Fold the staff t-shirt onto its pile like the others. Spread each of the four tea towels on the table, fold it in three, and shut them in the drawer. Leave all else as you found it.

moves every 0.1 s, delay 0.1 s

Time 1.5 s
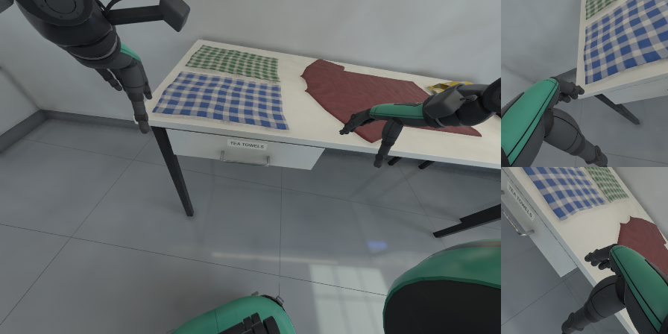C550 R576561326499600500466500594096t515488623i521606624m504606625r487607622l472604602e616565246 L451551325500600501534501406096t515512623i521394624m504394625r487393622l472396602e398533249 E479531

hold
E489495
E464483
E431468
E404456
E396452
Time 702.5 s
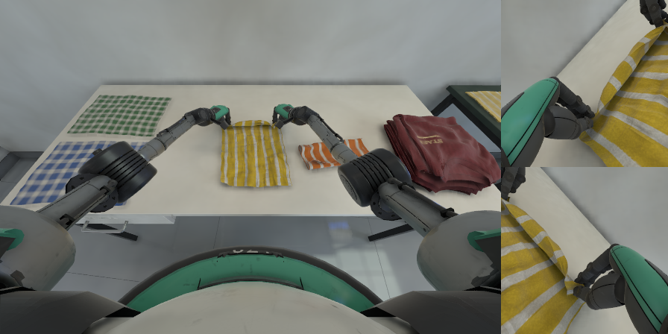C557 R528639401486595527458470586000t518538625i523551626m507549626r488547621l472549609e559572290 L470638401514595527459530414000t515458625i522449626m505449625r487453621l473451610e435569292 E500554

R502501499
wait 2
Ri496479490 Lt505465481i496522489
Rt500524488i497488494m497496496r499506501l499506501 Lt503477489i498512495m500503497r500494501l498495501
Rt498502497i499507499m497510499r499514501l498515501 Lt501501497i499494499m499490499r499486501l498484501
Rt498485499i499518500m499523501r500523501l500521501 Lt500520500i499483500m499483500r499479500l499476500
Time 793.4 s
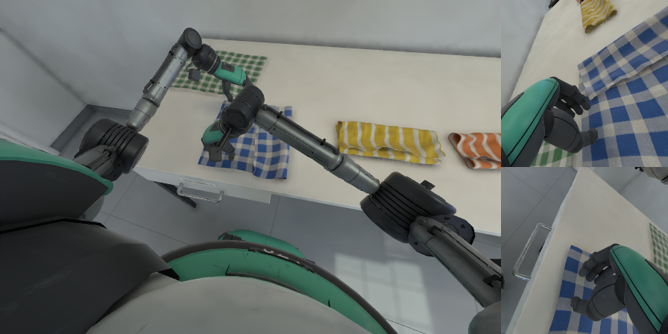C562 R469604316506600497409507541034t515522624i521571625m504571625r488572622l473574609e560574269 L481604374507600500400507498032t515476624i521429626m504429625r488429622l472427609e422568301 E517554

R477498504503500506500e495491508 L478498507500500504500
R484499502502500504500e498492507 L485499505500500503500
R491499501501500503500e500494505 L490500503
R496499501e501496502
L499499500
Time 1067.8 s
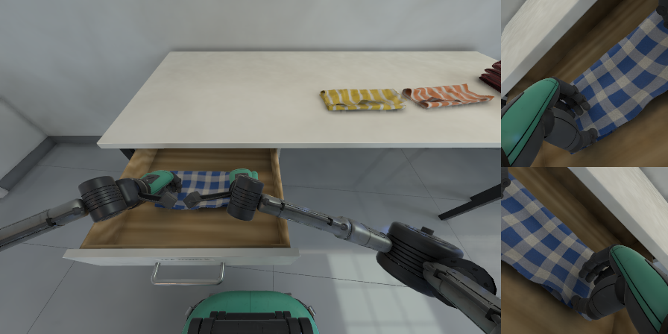C552 R489612310500600503488497599031t515524625i521569625m504570625r488570622l472572609e574584264 L440613310500600503491503400030t515476625i521430625m504430625r488430622l472428610e374550228 E500535

R501505500 L500504499
R500505500 L500504499
R500505500 L500503500
R500504500 L500503500
hold
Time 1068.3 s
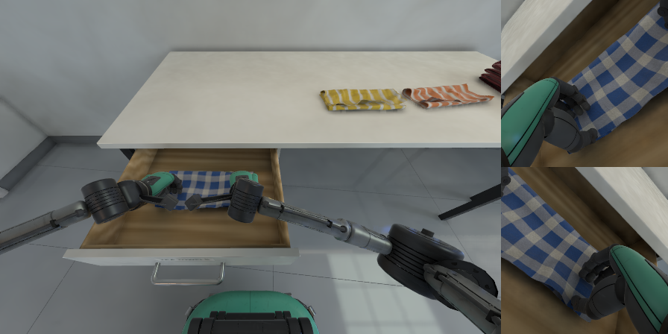C552 R489615310500600503488497599031t515524625i521569625m504570625r488570622l472572609e574584263 L440615310500600503491503400030t515476625i521430625m504430625r488430622l472428610e374551228 E500535

R500501500
L501500500
hold
L500500500
hold
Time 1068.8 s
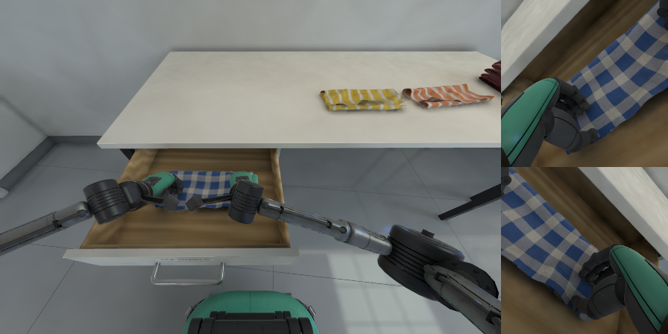C552 R489616311500600503488497599031t515524625i521569625m504570625r488570622l472572609e574584263 L440615310500600503491503400030t515476625i521430625m504430625r488430622l472428610e374551228 E500535

R500501500 L500501500
R500503500 L500503500
hold
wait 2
R500501500 L500501499
R500503500 L500503499
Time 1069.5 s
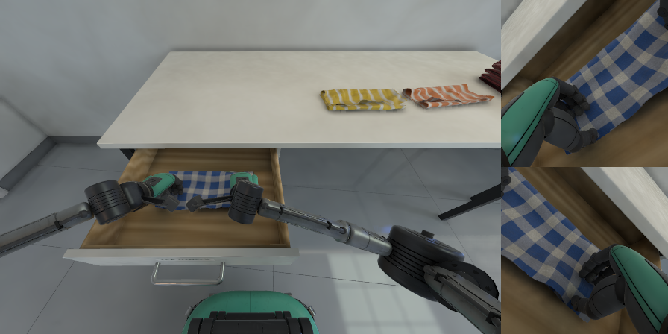C552 R489616311500600503488497599031t515524625i521569625m504570625r488570622l472572609e574585263 L440616310500600503491503400030t515476625i521430625m504430625r488430622l472428610e374552228 E500535

hold
hold
hold
R500501500 L500502500
R500502500m499500500 L500503500
Rt500501500
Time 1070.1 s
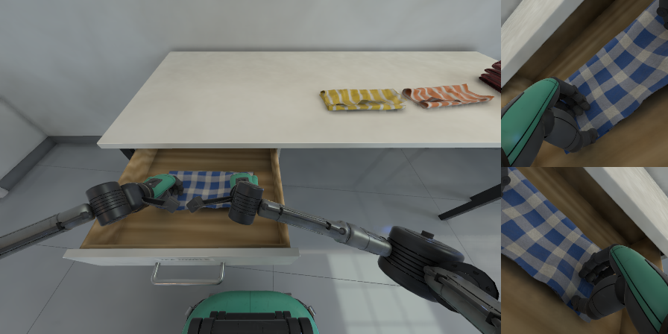C552 R489617311500600503488497599030t515524625i521569625m504569625r488570622l472572609e574585263 L440617310500600503491503400030t515476625i521430625m504430625r488430622l472428610e375552228 E500535

L500502500
Li500501501
Lt501500500
Rt499500499
R500501501 L500502501m500500501
R500501503m501500500 L500502502i501500500
R500501505 L500502505i501499500
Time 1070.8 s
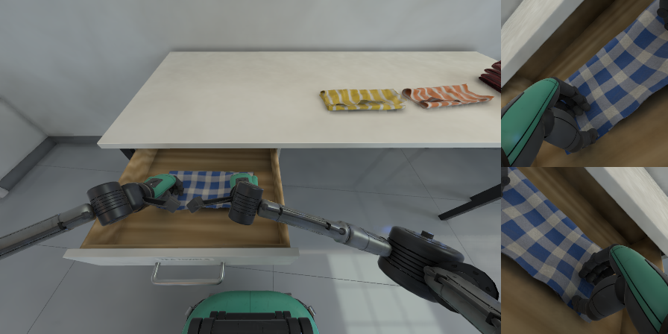C552 R489618311500600503488497599030t515524624i521569625m504569625r488570622l472572609e574585263 L440617311500600503491503400029t515476625i521432626m504432625r488430622l472428610e375553228 E500535

R500501508t500503500i500499500r500496500l500495500 L500502507
R500500510t501508499i500497499m500499500r500495500l500494500 L500502509
R500500511t501512498i500495499m500498500 L499502511t500499499i500497500
R500501511i500495499m500497500r500497500 L499502511m500498500
R500501511t500505499i500497500r500498500l500498500e500495505 L499502511
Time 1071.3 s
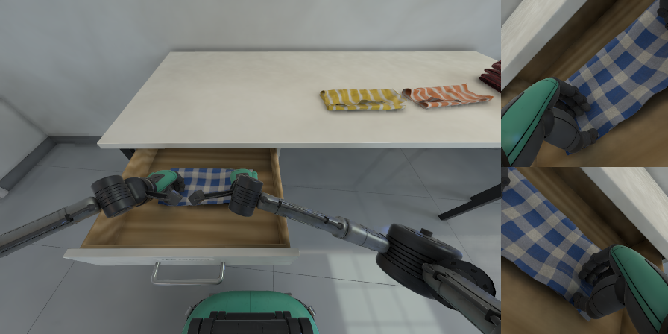C552 R489618315500600503488497599019t516532623i521565624m504566624r488565622l472566609e573584264 L440617315500600503491503400029t515476624i521432625m504432625r488430622l472428610e376556230 E500535

R500501510t500501500i500499500r500497500l500498500 L500502510t500499500i500497501m500497501
R500501509t500499501l500497500 L500502509
R500501507t500498501r500498500 L500502507t500498500i500499500m500500501r500504500l500505500
R501501505i500501501 L499502505t500493499i500503500m500502500r500506500l500506500
Rr500499500l500499500 Lt500493499
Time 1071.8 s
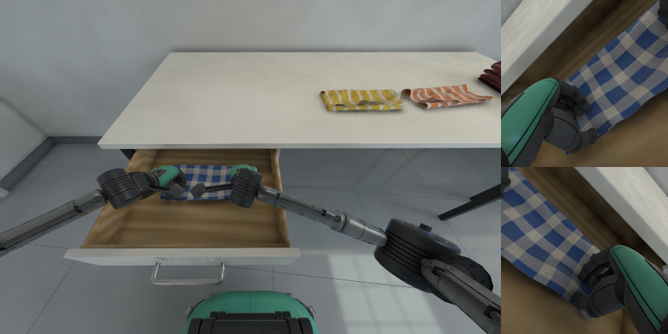C552 R489618319500600503488497599020t516530624i521564625m504565624r488561622l472563609e573583266 L440617319500600503490503401026t515474624i521433625m504433625r488433622l472432610e378559232 E500535

Rt499499500r500499500 Lt500495499i500502500m500501500r500504500l500503500
R500501501l500499500 Lt500498500m500501500r500503500l500503500
Rr500499500 Lt500500501
Lt500501500r500502499
Lr500503499l500502500
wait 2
R500501501t500499500i500502500m500501501r500502500l500502500 L499502501t500501501i500499501m500499501r500498500l500498500
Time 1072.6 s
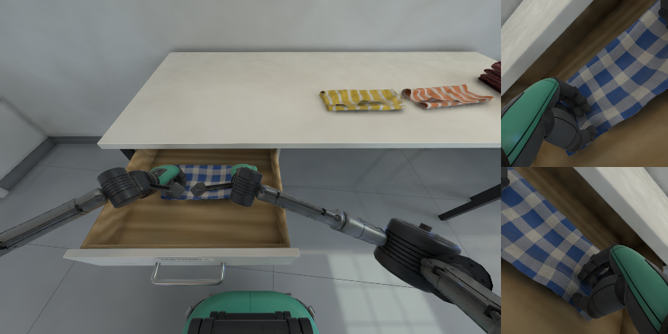C552 R489618319500600503488497599022t515528624i521565625m504565624r488560622l473562609e573583266 L440617319500600503490503401022t515472623i521435625m504435625r488439621l472438610e378559232 E500535

R500501502t500496500i500504500m500504501r500507500l500507500 L499502502t500504501i500496501m500496501r500493500l500493500
R500501504t500495500i500506500m500506500r500509500l500510500 L499502504t500506501i500494501m500494501r500490500l500491500
R500501507t499495500i500506500m500506500r500509500l500509500 L499502506m500494500r500491500l500491500
R500500509t499496501m500505501 L499502508t499505500i500494500m500495500r500495500
R500500510t499497501m499504501r500503500 L499502509i500494500m500496500
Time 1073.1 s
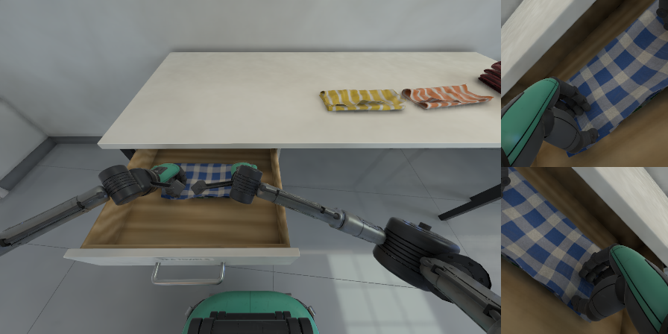C552 R489618321500600503488497599032t515523624i521570625m504570625r488570622l473572609e573583266 L440617321500600503491503400030t515477624i521432625m504430625r488429621l472428610e378560233 E500535

R500500510 L500502510
R500501510 L500502511i500495500m499497501
R500501510 L500501510
R500501510 L499501510r500501500l500501500
R500501510t500502499i500499500 L499501509t500495499i500502500m500501500r500505500l500505500
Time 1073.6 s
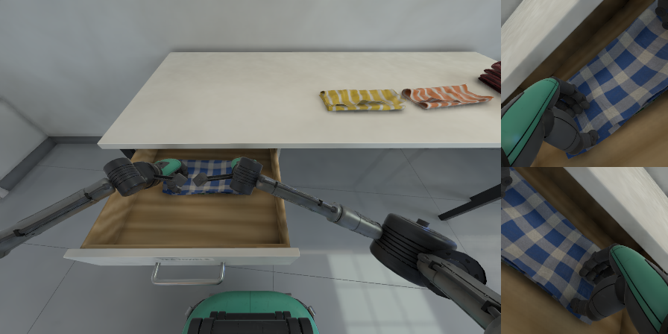C552 R489618327500600503488497599037t515520625i521572625m503572625r488572622l473573609e571581268 L440617326500600503491503400036t515479624i521427625m504428625r488428621l472426610e381563236 E500535

R500500508m501500500 L500501508t501489498i500506499m501502499
R501500506 L500501506t501483496i500509499m501504499
R500500504i500501500m500501500r500499500l500499500 L500501504t501487497
Rt501505500i500499500m500499500r500495500l500496500 Lt500495499i500503500r500501500l500501500
Rt501510498i500496499m500498499 L500501501t500502502r500503500l500503500
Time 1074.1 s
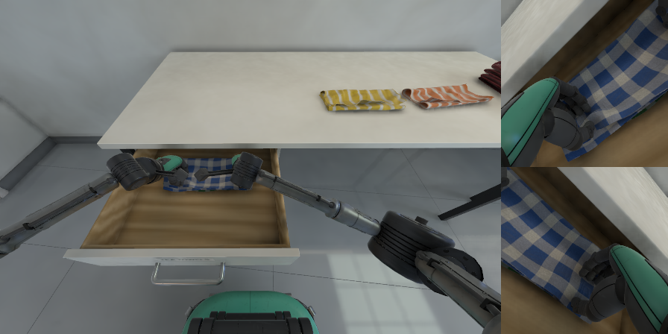C552 R489618329500600503488497599035t515522624i521571625m504572625r488571622l473573609e570581269 L440617328500600503491503400015t516463621i521435624m505432624r488433621l472431610e382564237 E500535

Rt501514497i500493499m500496499l500497500 Lt500505502i500499501m500500501
R500501500t501509498i500495499r500498500l500498500 Lt500505502r500503500l500503500
Rt500501500i500499500m500499500l500498500 Lt499505502
R500498500t500497502m500500501r500498500l500497500 L499498500r500502500l500502500e498496501
R500494500i500501501 L499495499t499504501m500501500e497494501
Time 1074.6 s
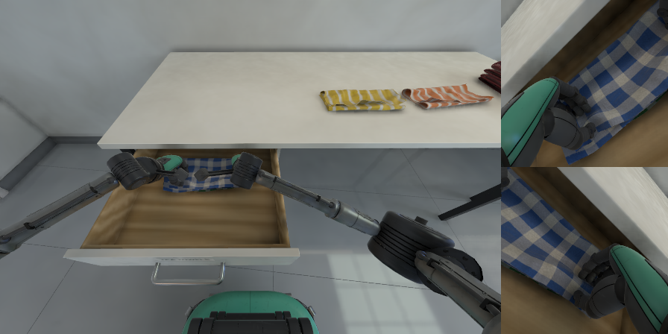C552 R489618329500600503488497599022t516531623i521567624m504569624r488566622l473568609e570581269 L440617329500600503491503400018t516467623i521435625m505433625r488437621l472435610e382564238 E500535

R500486499t500497501r500498500 L500488498r500502500l500502500
R500478497t500499500m500498500r500498500l500498500 L500479498t500504500i500499500m499501500r500499500l500499500
R502471494t499494500i500504500m500502500r500507500l500507500 L500471496t500507500i500494500m499495500r500490500l501491500
R505468492e505492507 L500467492m500495501
R509466490e508491507 L501466489l500493499
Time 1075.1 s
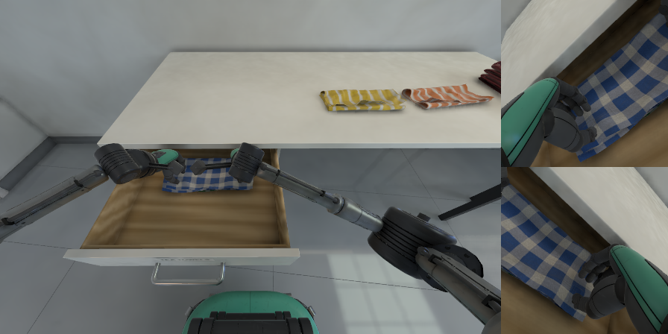C552 R490606327499600503488497599031t515524624i521570625m504570625r488569622l473571609e571579271 L440606327500600503491503400031t515476624i521430625m504430625r488430621l473429610e379559237 E500535

R512467489e509491505 L500466489
R513468490 L500467490
R515469492 L500469492l500499500
R516470493 L501470494
R518470494 L500470495
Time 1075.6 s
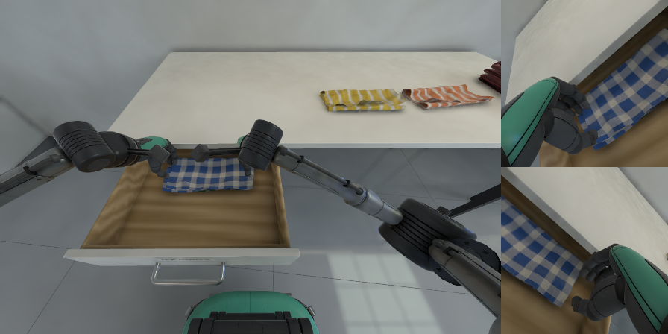C552 R496592323499600503488497599033t515523624i521571625m504571625r488572622l473573609e575575272 L440591322500600503491503400034t515477624i521428625m504429626r488428621l472426609e376553237 E500535

R520470495 L500470495
R521471495 L500471495
R523472496 L500472496
R525473497 L500473496
R525475498500501500500 L501475497500499500500
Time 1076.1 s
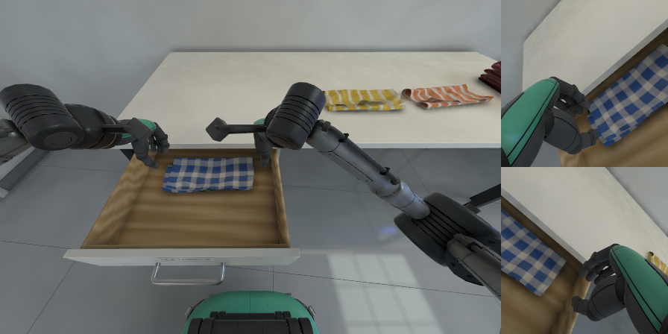C552 R508575321499600503488497599033t515523624i521571625m504571625r488572622l473573609e582570273 L440575320500600503491503400034t515477624i521428625m504429626r488428621l473426609e375548238 E500535

R523478498e514489500 L501478498
R518484499 L500484499
R513489500 L500489500
R506495500
R502497500 L500498500
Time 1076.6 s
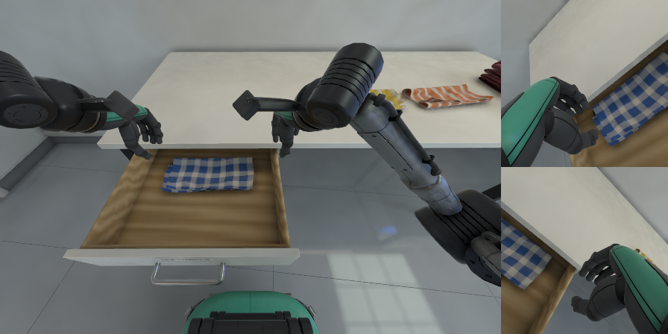C552 R516568320499600503489497599033t515523624i521571625m504571625r488572622l473573609e588567272 L440568319500600503492503400034t515477624i521428625m504429626r488428621l473426609e376547241 E500535

hold
R500500500
L500500500
B500497500
B501490500
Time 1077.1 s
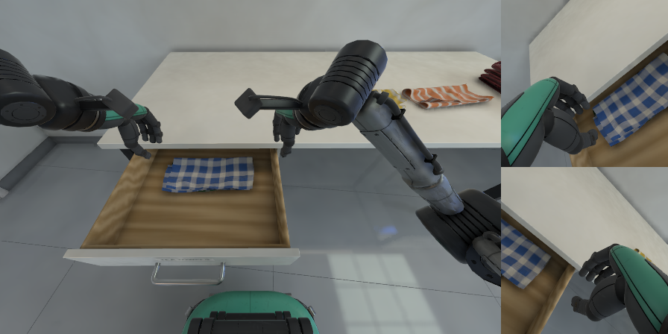C552 R516568320499600503489497599033t515523624i521571625m504571625r488572622l473573609e588567272 L440568319500600503492503400034t515477624i521428625m504429626r488428621l473426609e376547240 E500535

B502480500
R503500500500500500500 B503470500
B503460499
B503452499
B504445500
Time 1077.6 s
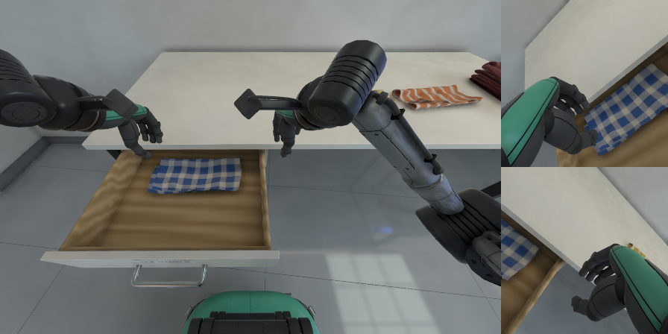C552 R516568320500600503489497599033t515523624i521571625m504571625r488572622l473573609e588567272 L440568319500600503492503400034t515477624i521428625m504429626r488428621l473426609e376547240 E500535

B505439500
B506434500
R501500500 B506430499
B506428499
B505426499
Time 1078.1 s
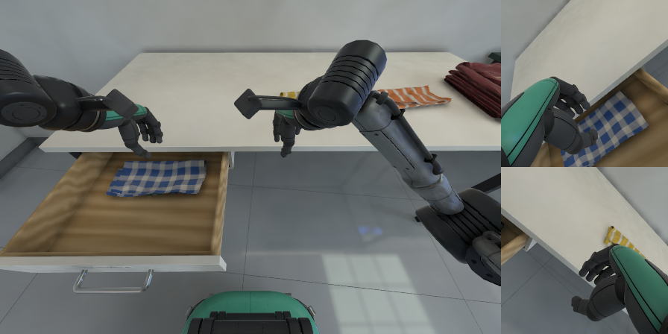C552 R516568320500600503489497599033t515523624i521571625m504571625r488572622l473573609e588567272 L440568319500600503491503400034t515477624i521428625m504429626r488428621l473426609e376547240 E500535

B505427500
B505428500
B506432499
B505436499
B505442499
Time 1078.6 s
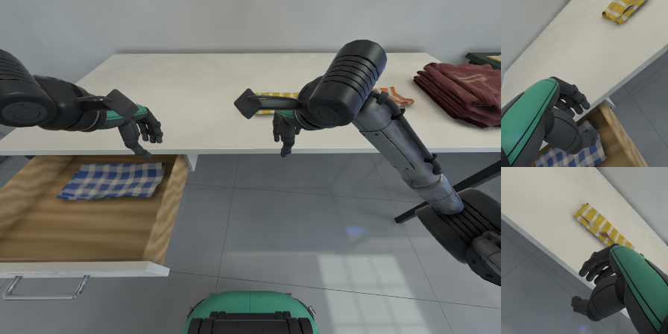C552 R516568320499600503489497599033t515523624i521571625m504571625r488572622l473573609e587567272 L440568319500600503491503400034t515477624i521428625m504429626r488428621l473426609e375547240 E500535

B504448500
B504456500
B503465500
B502475499
B501484499
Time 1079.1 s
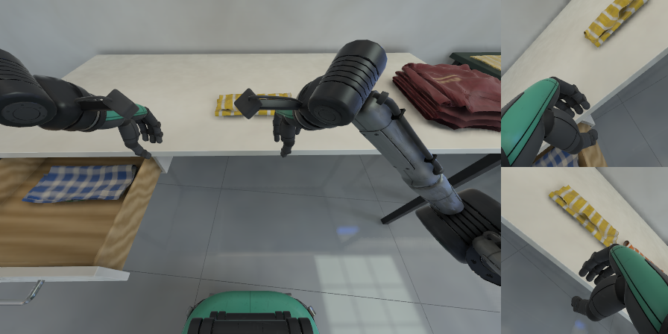C552 R516568320499600503489497599033t515523624i521571625m504571625r488572622l473573609e585567272 L440568319500600503491503400034t515477624i521428625m504429626r488428621l473426609e374547240 E500535

hold
hold
hold
hold
hold
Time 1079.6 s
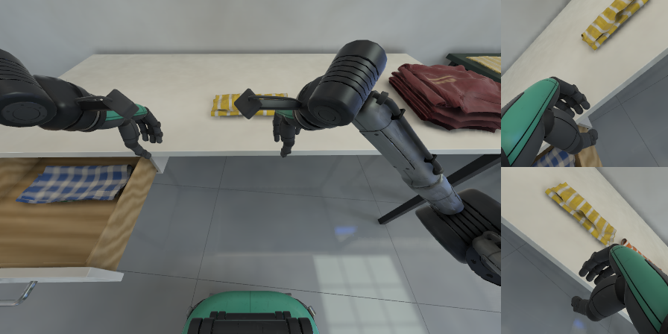C552 R516568320500600503489497599033t515523624i521571625m504571625r488572622l473573609e588567273 L440568319500600503492503400034t515477624i521428625m504429626r488428621l473426609e376547240 E500535

Rt500499500i500501500m500501500r500501500l500501500 Lt500501501m500499500r500499500l500499500
R501500504t500498500 L503500504
R502500509 L506500509t500501500i500499500
R505500518500499500500 L512500519
R508500526 L518500527501501500500
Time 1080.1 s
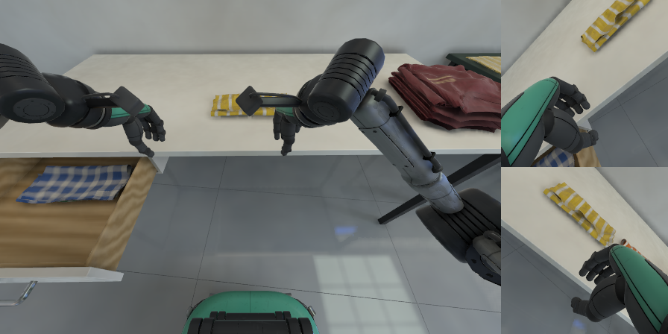C552 R517568323500600503489497599036t514521624i521572625m504572625r488572622l473574609e588567273 L442568322500600503491503400035t515478625i521428625m504428626r488427621l473425609e377549243 E500535

R509500534501499500500 L522500535
R510500538 L524501539501502500500
R509500540501499501500 L524501541
R509500541501498501500 L523501541501501500500
R508501541 L522501541502501500500
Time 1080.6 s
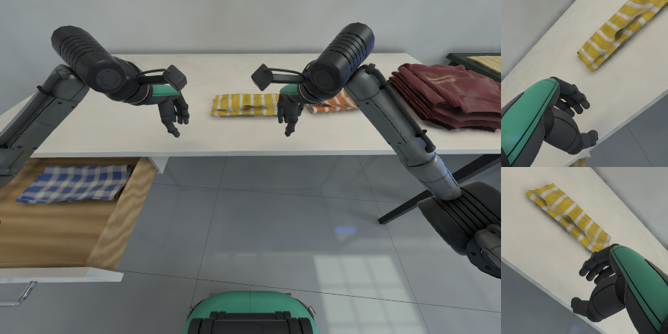C552 R522568343499600503486496599036t514521624i521572625m504572625r488573622l473574609e587564275 L454568343500600503489503401036t515479624i521427625m504428626r488427621l473425609e394558265 E500535

R506500542502499500500 L521501541
R505501542502499500500 L520501541502501500500
R504501542502498500500 L519502541502502500500
R504503542 L517503541501502499500
R502504543501498500500 L516504541500502499500
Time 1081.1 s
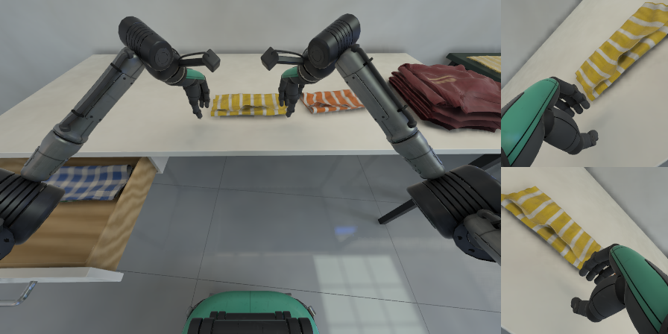C552 R524569362499600505484495599036t514521624i521572625m504572625r488573622l473574609e582560280 L463569361500600505486505401036t515479624i521427625m504428626r488427621l473425609e406557276 E500535

R502507544500498500500e481484514 L514507541500502500500
R501510545500497500500e478482515 L514511541501502500500
R502513545500497500500 L513515542501502500500
R501515545500498500500 L512517541500502500500
R500515542500498500500 L509517538500502500500
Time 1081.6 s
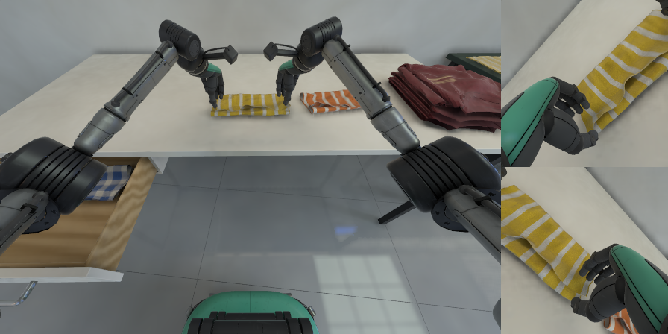C552 R525576387499600503479497598036t514521624i521572625m504572625r488573622l473574609e567550289 L471575384500600503482503402036t515479624i521427625m504428626r488427621l473425609e427550287 E500535

R500514536 L507515532500502499500
R500510526501499500500 L505511523
R499506516501499500500 L503506515501501500500
R499502507
hold
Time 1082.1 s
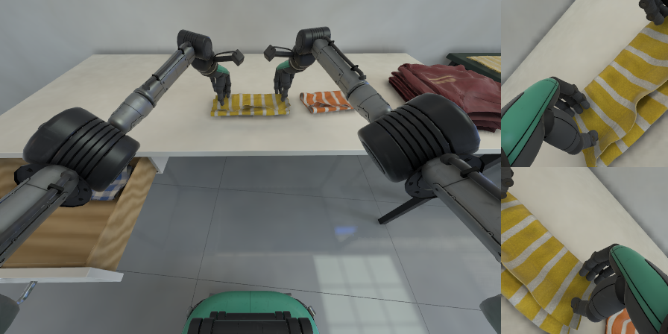C552 R525581398499600502477498597036t514521624i521572625m504572625r488573622l473574609e553539292 L474581395500600502479502402036t515479624i521427625m504428626r488427621l473425609e440543291 E500535

L499500500
hold
hold
hold
L499499500
hold
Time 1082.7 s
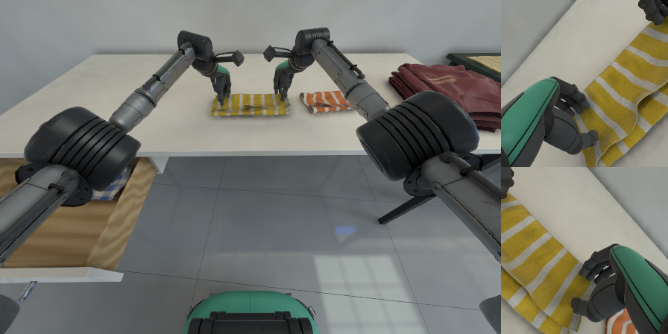C552 R525581399499600503477497597036t514521624i521572625m504572625r488573622l473574609e552538292 L474581395500600503479503402036t515479624i521427625m504428626r488427621l473425609e440543291 E500535

L499499500
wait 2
R500501500 L500501499
R500503500 L500503499
R500506500 L500505500
R500508500 L500507500
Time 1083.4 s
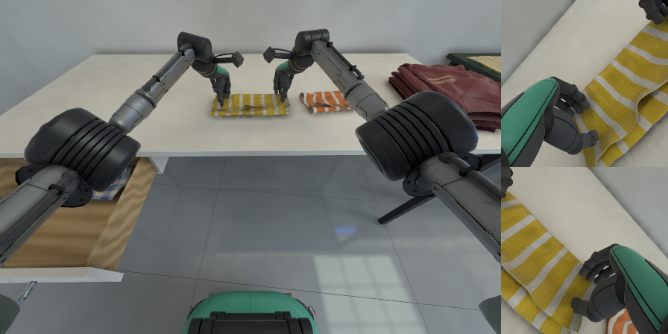C552 R525582399499600503477497597036t514521624i521572625m504572625r488573622l473574609e552538292 L474582395500600503479503402036t515479624i521427625m504428626r488427621l473425609e440543291 E500535

R500510500 L500509500
R500510500 L500510499
R500510499 L500509500
R500509499 L500509500
R500507500 L500506500
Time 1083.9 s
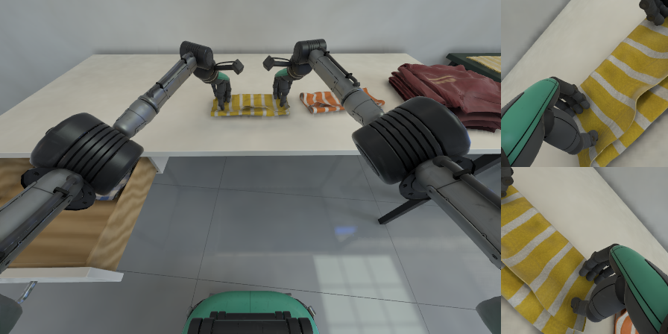C552 R525587399499600503477497597036t514521624i521572625m504572625r488573622l473574609e552540292 L474586395500600503480503402036t515479624i521427625m504428626r488427621l473425609e441545290 E500535

R500505500 L500504499
hold
L500504500
Rt501500501
Lt501501501
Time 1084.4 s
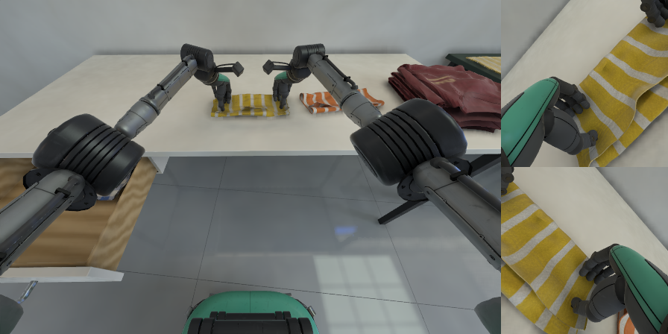C552 R525588399499600503477497597036t514521624i521572625m504572625r488573622l473574609e551540292 L474587396500600503479503402036t514478624i521427625m504427625r488427621l473425609e441545291 E500535

hold
R500503501 L500503500
R500504501 L500503500
Lt502501500m499500499
Rt501500500
Rt502500500
Lm500500501
Lt502502501m501500501
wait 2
R500503500
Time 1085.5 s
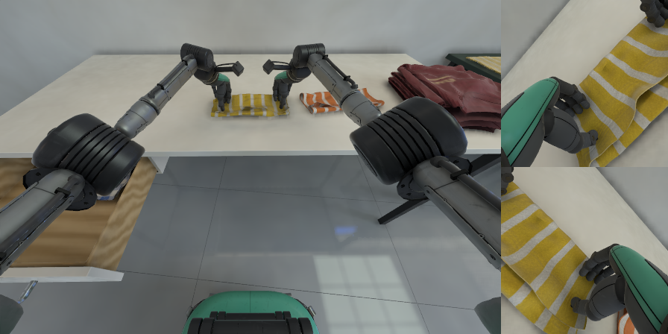C552 R525588399499600503477497597036t515521624i521572625m504572625r488573622l473574609e551540292 L474587395500600503479503402035t515478625i521427625m504428625r488427621l473425609e441545291 E500535

hold
Rt502499500 Lt503502500
L500503500
hold
R500503499 L500503498t502502500
R500503496 L500503495
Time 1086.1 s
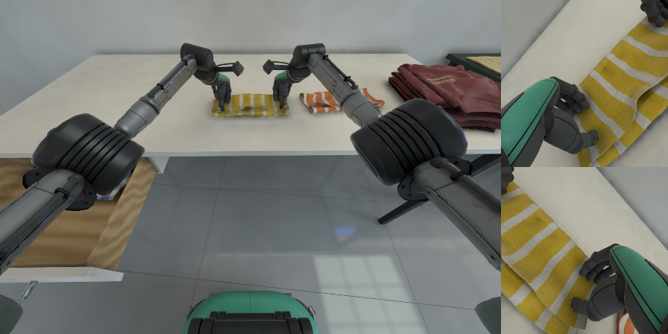C552 R525588399499600503477497597036t515522624i521572625m504572625r488573622l473574609e552541292 L474587395500600503479503402036t516478624i521427625m504428625r488427621l473425609e441546291 E500535

R500503490 L500503490
R500503485 L500503486t501503500e479514494
R500504481 L500503481
R500504478t501497501 L500503478t500504501
R501504477t500496501 L500503477
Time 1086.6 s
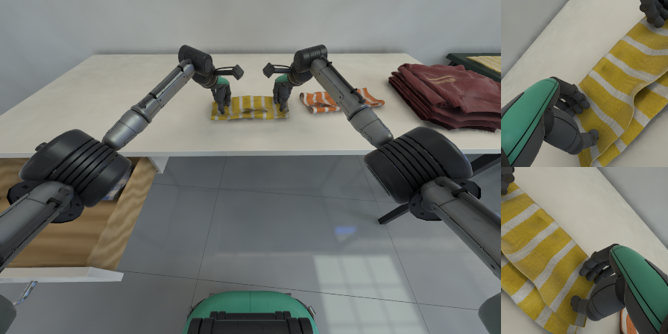C552 R525588391499600503477496597034t516524624i521572625m504572625r488573622l473574609e563552289 L474587388500600503479503402035t516478624i521427625m504428625r488427621l473425609e431552288 E500535

R501504476e524517489 L500503478t499499500m500501499r500505500l500505500
R501504476t500495501 L500503478499499500500t499494499i500503500m500503499r500506500l500506500
R500504477t500494501 L500503477t500493499i500504500
R500505477 L501502477
R500505477499501500500 L500502478t501500500m500502500r500502500l500502500
